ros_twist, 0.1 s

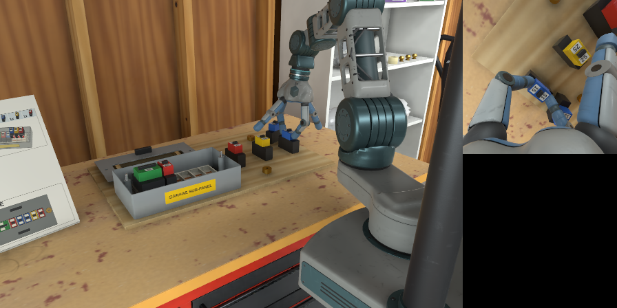R 568 -186 71, 2 17 -99, 100 -9 0, 35, tips 0 -28 157, 122 0 140, 0 26 157, -121 0 140. Base. Camera -246 622 476, 75 -54 -39, -59 -81 -1

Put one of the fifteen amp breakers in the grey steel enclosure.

twist: {linear: {x: 0.001, y: 0.000, z: 0.065}, angular: {x: 0.00, y: 0.00, z: 0.00}}
gripper: {position: 0.019}
thumb: {thumb_x: 0.000, thumb_y: 0.000, thumb_z: 0.000}
index: {index_x: -0.016, index_y: 0.000, index_z: 0.015}
middle: {middle_x: 0.000, middle_y: 0.000, middle_z: 0.000}
ring: {ring_x: 0.016, ring_y: 0.000, ring_z: 0.007}
cmd_vel: {linear: {x: 0.000, y: 0.000}, angular: {z: 0.00}}
